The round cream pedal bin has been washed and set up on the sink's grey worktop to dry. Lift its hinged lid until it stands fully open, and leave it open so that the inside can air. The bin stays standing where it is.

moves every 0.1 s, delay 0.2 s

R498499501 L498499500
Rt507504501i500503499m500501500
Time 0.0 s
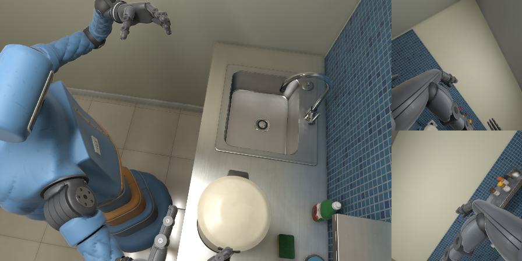C565 R503635262560489579580502440096t517487622i529606624m506607625r482607621e467715221 L466653397524483404405516473096t517513622i529394624m506393625r482393621e396731460

Rt537526501i501512494m500509498r500504499
Rt558556488i503527483m500525493r499513495
Rt551581468i504532476m500533487r497527485
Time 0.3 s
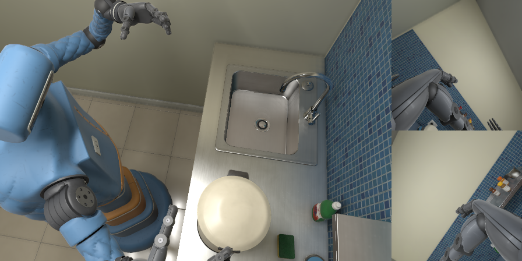C565 R503635263560489579580502440096t518488622i529606623m506607625r482607621e467715222 L466653397524483405405515473096t517513622i529394624m506393625r482393621e396731460

Rt512588454i503524481m500530484r497530480
Rt484565462m500521484
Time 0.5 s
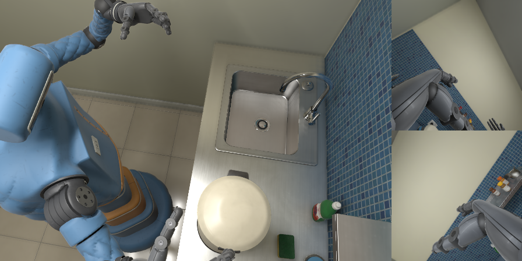C565 R503635263560489579580502440090t553510623i530616619m506618623r482612620e467715222 L466653397524483404405515473096t517513622i529394624m506393625r482393621e396731460

Ri501505494m500512489 L498499501
Ri500502498r499505495
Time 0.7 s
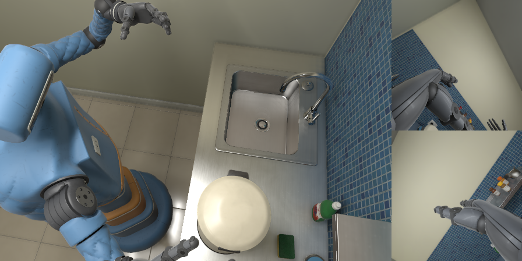C565 R503635263560489579580502440054t583568595i532635605m506641613r479632608e467715222 L466653397524483404405515473096t517513622i529394624m506393625r482393621e396731460

Rt494504498
R500501503499499499500t496502499m500501499
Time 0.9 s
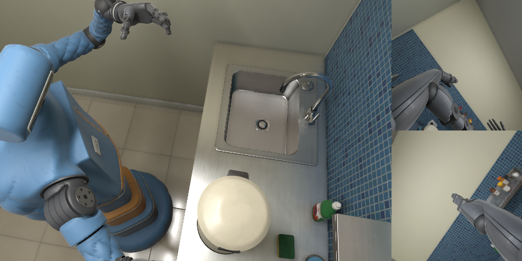C565 R503635263560489579580502440029t565599576i533638602m506650604r478641600e467715222 L466653397524483404405515473096t517513622i529394624m506393625r482393621e396731460

R504505507497498498500
R509511512494497497500i500501499
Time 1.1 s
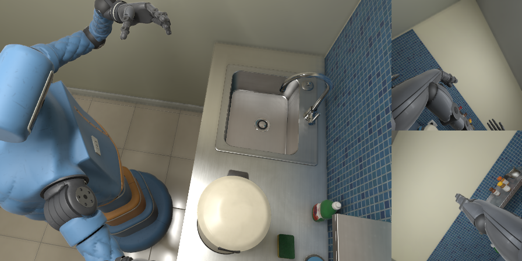C565 R503635263560489579580502440027t560602574i533639602m506652602r478644598e467715222 L466653397524483404405515473096t517513622i529394624m506393625r482393621e396731460

R513516517492496497500
R517521522490495496500
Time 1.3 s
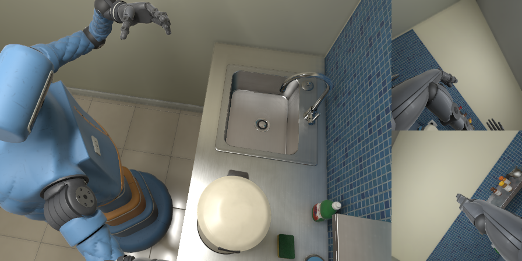C565 R504637264559490580581499441026t558603574i533639601m506653601r478644597e467717222 L466653397524483404405515473096t517513622i529394624m506393625r482393621e396731460

R520526526488494495500i500501499
R522530529486494495500
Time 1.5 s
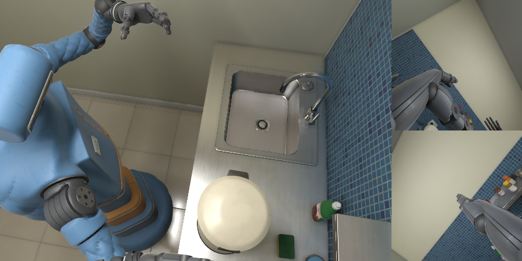C565 R506639266557493582582495443026t557603574i533640600m506653601r478644597e468721225 L466653397524483404405515473096t517513622i529394624m506393625r482393621e396731460

R523532531485494495500
R523534532485495495500i500501499
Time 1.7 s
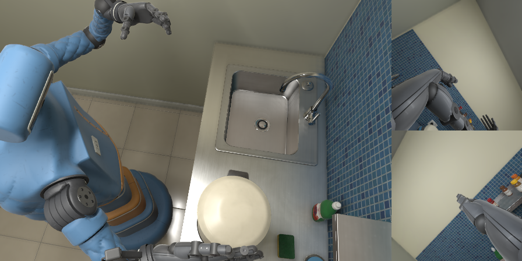C565 R512647273552499585584486448027t557603574i533640600m506653601r478644597e468727228 L466653397524483404405515473096t517513622i529394624m506393625r482393621e396731460

R522535532486495496500
R520535532485495496500
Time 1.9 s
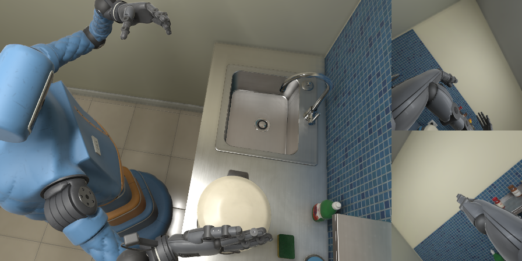C565 R518654280548507587586477455027t557603574i533641599m506653601r478644597e467733230 L466653397524483404405515473096t517513622i529394624m506393625r482393621e396731460

R519535531485496496500i500501499
R518535531485497496500
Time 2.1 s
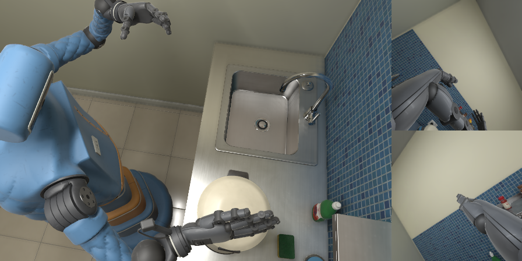C565 R522661286546514588587471459027t557603574i533641599m506653601r478644597e465737232 L466653397524483404405515473096t517513622i529394624m506393625r482393621e396731460

R517537532485497497500e496503499
R516538532486498497500i500501499
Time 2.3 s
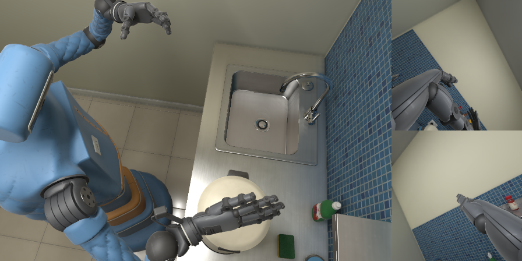C565 R527671294543524587587462468027t557603574i533642598m506653601r478644597e464739233 L466653397524483404405515473096t517513622i529394624m506393625r482393621e396731460

R514538531486499497500
R512539531485499498500
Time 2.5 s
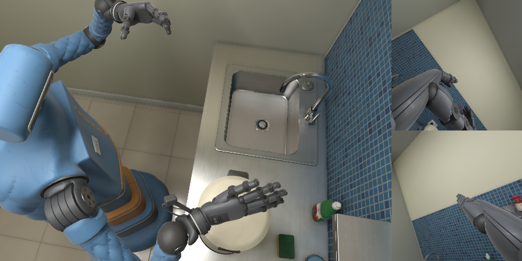C565 R532680301542533585586457475028t557603574i533642598m506653601r478644597e463740233 L466653397524483404405515473096t517513622i529394624m506393625r482393621e396731460

R511540531485500498500i500500499
R509540531485502498500
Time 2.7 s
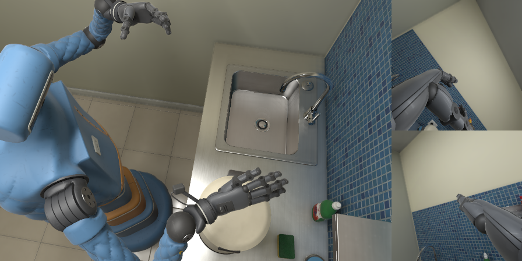C565 R535689308542541581586452480028t557603574i533642597m506653601r478644597e463741234 L466653397524483404405515473096t517513622i529394624m506393625r482393621e396731460

R506541531486503498500
R504542530486504499500i500499500
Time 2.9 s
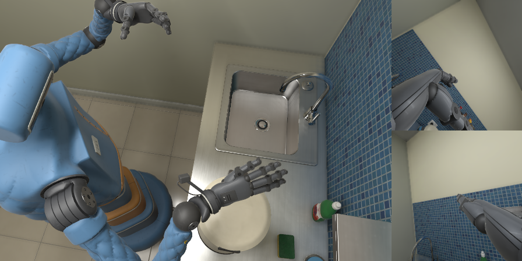C565 R538698315542550576585449486028t557603574i533642597m506653601r478644597e464742236 L466653397524483404405515473096t517513622i529394624m506393625r482393621e396731460

R502543529486505499500i500499500
R499544528486506499500i500499500
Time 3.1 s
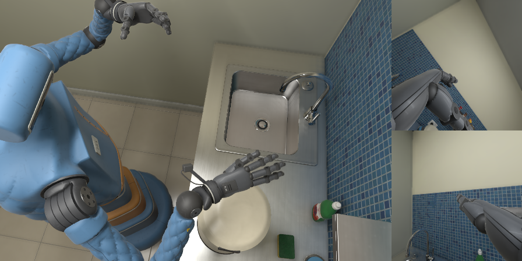C565 R540705320544556571584447489027t557603574i533641599m506653601r478644597e465744240 L466653397524483404405515473096t517513622i529394624m506393625r482393621e396731460

R496545528486507499500i501505494
R493545527487509500500
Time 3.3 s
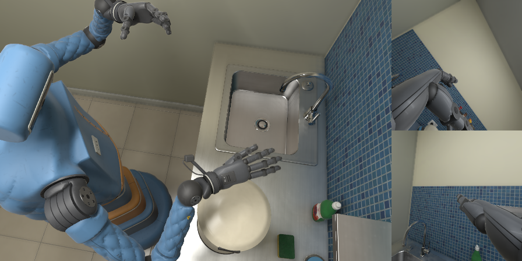C565 R541718328547564561583445493026t557603574i533638602m506653601r478644597e466748245 L466653397524483404405515473096t517513622i529394624m506393625r482393621e396731460

R491546525487511500500e492522535
R488546524488512499500e488521535
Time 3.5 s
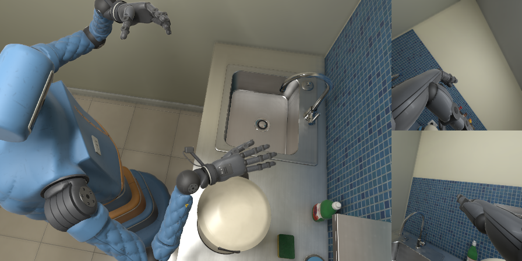C565 R541728334551570551583444495025t557603574i533637603m506653601r478644597e465753252 L466653397524483404405515473096t517513622i529394624m506393625r482393621e396731460

R485546522488513499500i500499500e484521537
R482544520489514500500e483519538
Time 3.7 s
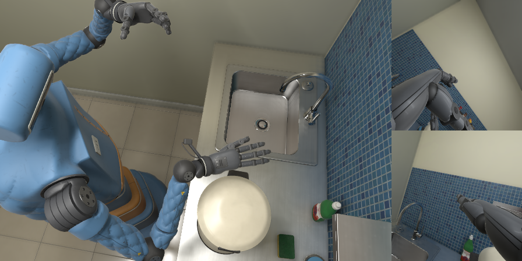C565 R539739339554574540582443493027t557603574i533641599m506653601r478644597e463758260 L466653397524483404405515473096t517513622i529394624m506393625r482393621e396731460

R482539517490514500500
R483533513492512499500i501505494
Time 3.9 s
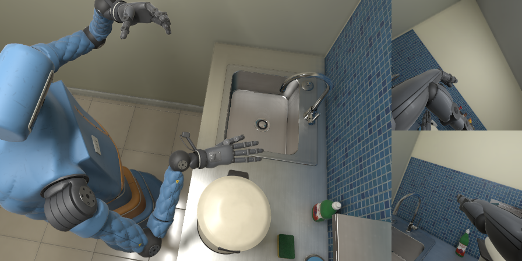C565 R536750344558577528581442490027t557603574i533640600m506653601r478644597e460763268 L466653397524483404405515473096t517513622i529394624m506393625r482393621e396731460

R484527510493511499500
R486521507494509500500
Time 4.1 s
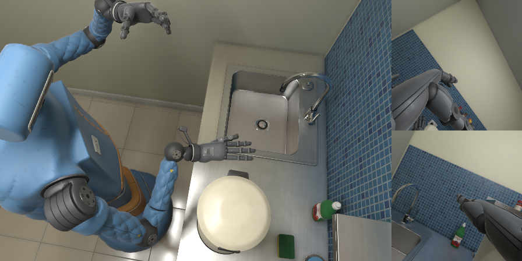C565 R532759347560578516580441486025t557603574i533637603m506653601r478644597e456766275 L466653397524483404405515473096t517513622i529394624m506393625r482393621e396731460

R489516505496507500500i500499500
R493511503498505500500i500499500
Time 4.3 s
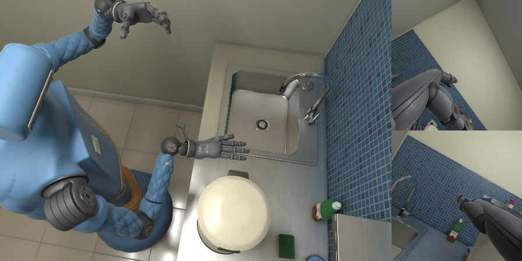C565 R529765350562578506578440483027t557603574i533640600m506653601r478644597e452769281 L466653397524483405405515473096t517513622i529394624m506393625r482393621e396731460

R495506501498503500500
R497502499i501505494
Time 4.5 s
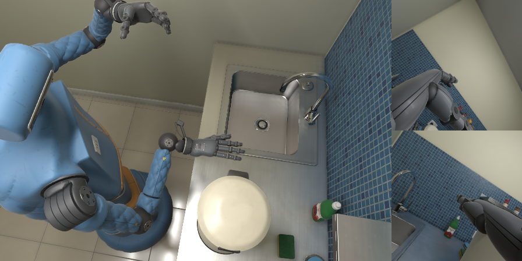C565 R527768351562578501577439481027t557603574i533641599m506653601r478644597e450770285 L466653397524482405405515473096t517513622i529394624m506393625r482393621e396731460

R498501499
hold
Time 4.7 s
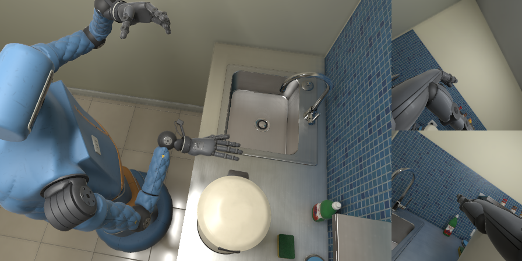C565 R526771351562578497576439479025t557603574i533637603m506653601r478644597e449770286 L466653397524482405405515473096t517513622i529394624m506393625r482393621e396731460

hold
Ri500499500
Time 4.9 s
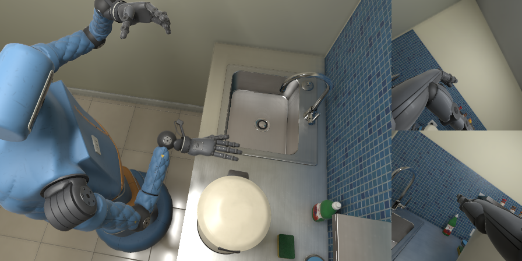C565 R525771351562578497576439479026t557603574i533640601m506653601r478644597e449770286 L466653397524482404405515473096t517513622i529394624m506393625r482393621e396731460

hold
hold
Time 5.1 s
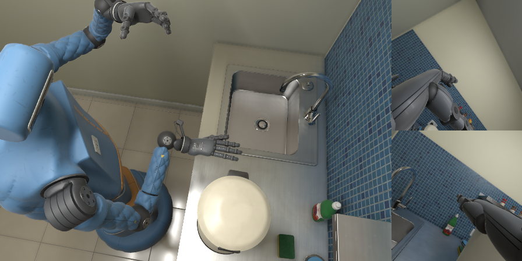C565 R525772351562578497576439479027t557603574i533640600m506653601r478644597e449770286 L466653397524483404405515473096t517513622i529394624m506393625r482393621e396731460

R499497498i501505494
hold
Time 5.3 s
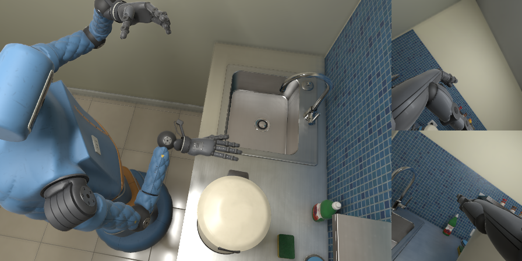C565 R525771351562578497576439479025t557603574i533637603m506653601r478644597e449770286 L466653397524482405405515473096t517513622i529394624m506393625r482393621e396731460

hold
R499500498
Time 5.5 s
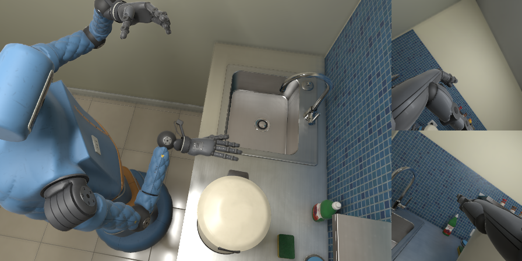C565 R525771351562578497576439479026t557603574i533638602m506653601r478644597e449770286 L466653397524482405405515473096t517513622i529394624m506393625r482393621e396731460

R499503494i500499500
R498507489
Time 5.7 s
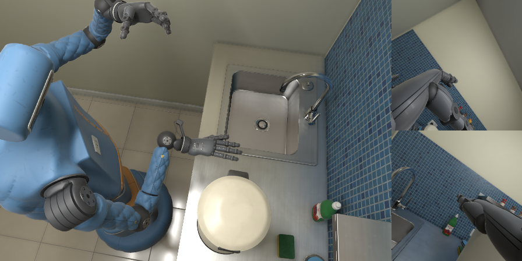C565 R525771351562578497576439479027t557603574i533640600m506653601r478644597e449770286 L466653397524482404405515473096t517513622i529394624m506393625r482393621e396731460

R497509485i500503496
R497509482e498500483
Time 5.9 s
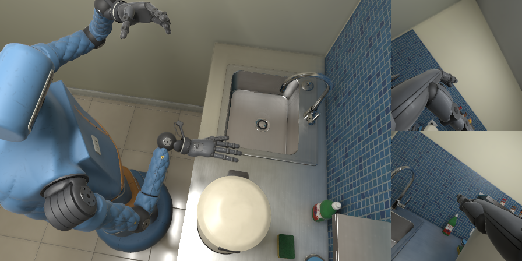C565 R525772350562578497576439479026t557603574i533639602m506653601r478644597e448770285 L466653397524482405405515473096t517513622i529394624m506393625r482393621e396731460

R498507482e499499483
R498505483e498500485
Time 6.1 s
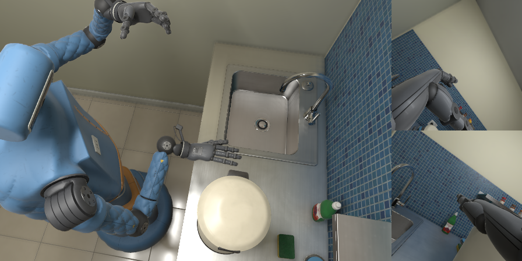C565 R525775346562578497576439479026t557603574i533638602m506653601r478644597e447771282 L466653397524482404405515473096t517513622i529394624m506393625r482393621e396731460

R498501486e498500489
R498497489e499499492
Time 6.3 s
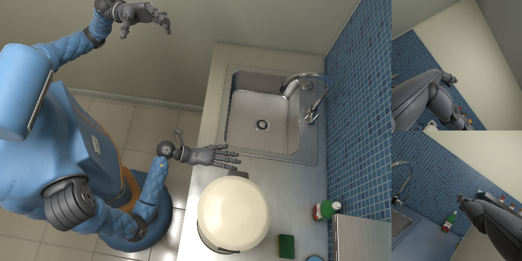C565 R524776343562578497576439479026t557603574i533640600m506653601r478644597e447770278 L466653397524483404405515473096t517513622i529394624m506393625r482393621e396731460

R498494493i500499500e501499495
R498491495i500503496
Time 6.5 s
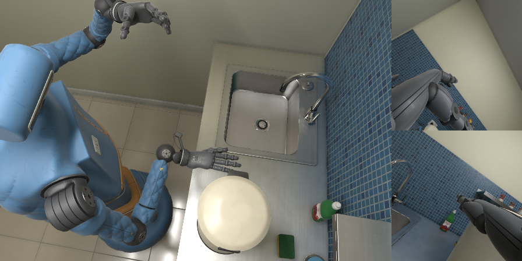C565 R524777340562578497576439479026t557603574i533640600m506653601r478644597e446771275 L466653397524483404405515473096t517513622i529394624m506393625r482393621e396731460

R499488498500501499500
R501483499500502498500
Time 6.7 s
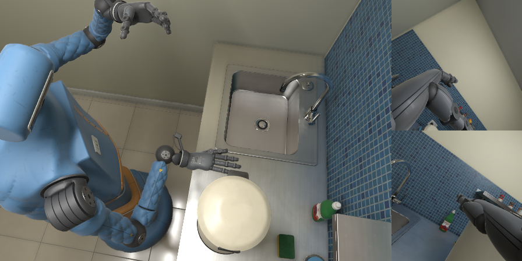C565 R524775339562578497576439479026t557603574i533638602m506653601r478644597e446770273 L466653397524483404405515473096t517513622i529394624m506393625r482393621e396731460

R502477499501503497500
R503471498501504496500r500501499
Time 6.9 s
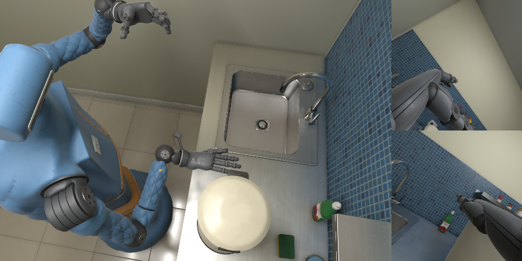C565 R524773338563578497576438479026t557603574i533640601m506653601r478644598e446770273 L466653397524483404405515473096t517513622i529394624m506393625r482393621e396731460

R504465496501505494500i500499500r500501498
R504460493501505492500i500503496e514495508
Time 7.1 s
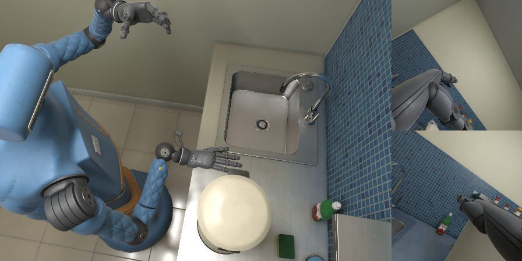C565 R525768338564576496574437476027t557603574i533640600m506653601r478643598e447770275 L466653397524483405405515473096t517513622i529394624m506393625r482393621e396731460

R504456489501506492500e516493506
R505454485500507492500e515493507
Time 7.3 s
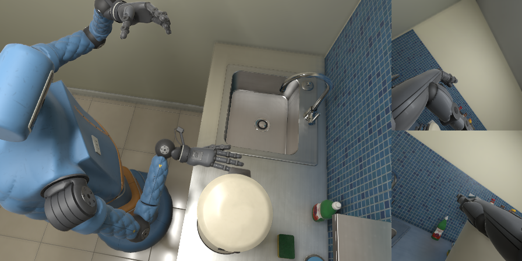C565 R526762338567574494571434474026t557603574i533639601m506653601r478643598e449770277 L466653397524482405405515473096t517513622i529394624m506393625r482393621e396731460

R504455481501507491500e514493504
R503457478501507491500r500501499e514493500
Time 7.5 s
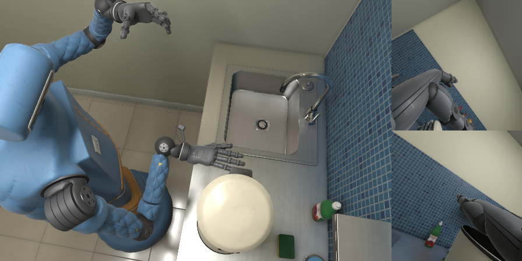C565 R528750335572569491564430469026t557603574i533640600m506653601r478643598e452768278 L466653397524482404405515473096t517513622i529394624m506393625r482393621e396731460

R503459473501507491500i500499500e514493496
R502461470501507491500i500503496e513493492
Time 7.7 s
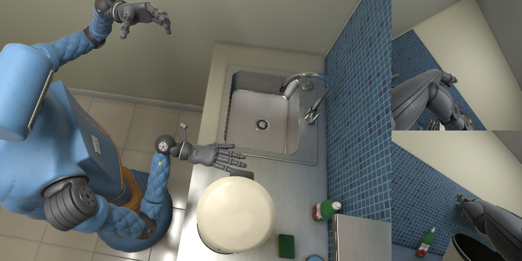C565 R529740330576564488558426465027t557603574i533640600m506653601r478643598e455767279 L466653397524482405405515473096t517513622i529394624m506393625r482393621e396731460

R502464466501507491500r500502498
R501467464501507491500
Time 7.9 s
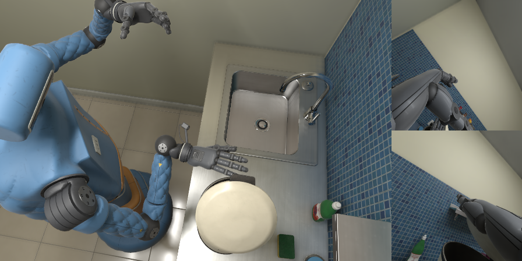C565 R530731324579560485551423462026t557603574i533638602m506653601r478643598e458765278 L466653397524482404405515473096t517513622i529394624m506393625r482393621e396731460

R501470461500507491500r500503497
R500474459500507492500i500499500e505492475
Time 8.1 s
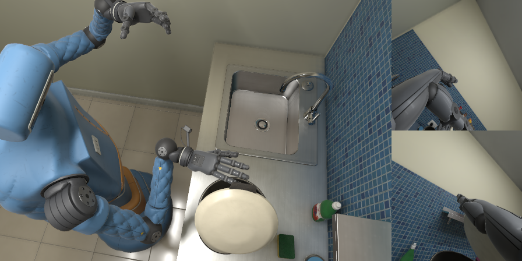C565 R531724317582554481544420459026t557603574i533640600m506653601r478643598e460764276 L466653397524483404405515473096t517513622i529394624m506393625r482393621e396731460

R500478457501507492500r500503497e502491471
R500481456501507491500i500503496e498492469
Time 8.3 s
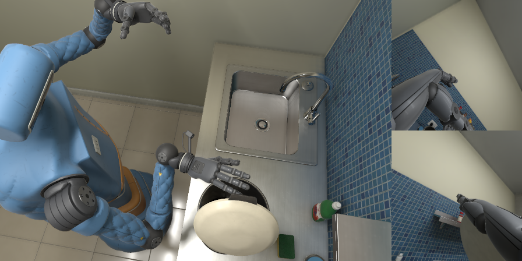C565 R531718308584549477536418457027t557603574i533640600m506653601r478644597e462763272 L466653397524483404405515473096t517513622i529394624m506393625r482393621e396731460

R499485458501506492500r500502498e494493470
R499489461501505493500r500501498e492494472
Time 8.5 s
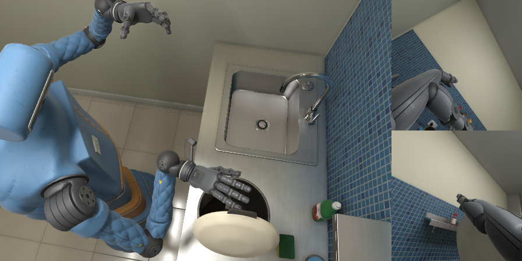C565 R531713299585544473529416454025t557603574i533637603m506653601r478646596e462761265 L466653397524483404405515473096t517513622i529394624m506393625r482393621e396731460

R499493467501505494500r500501499e492494475
R499496472501504495500r500499500
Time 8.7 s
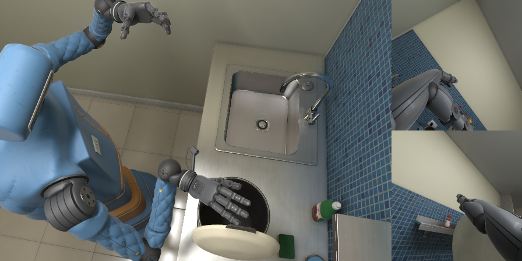C565 R532711292586541471524415453026t557603574i533639601m506653601r478646595e461759258 L466653397524483404405515473096t517513622i529394624m506393625r482393621e396731460

R499497478500504496500r500501498
R499498483500503497500r500501499
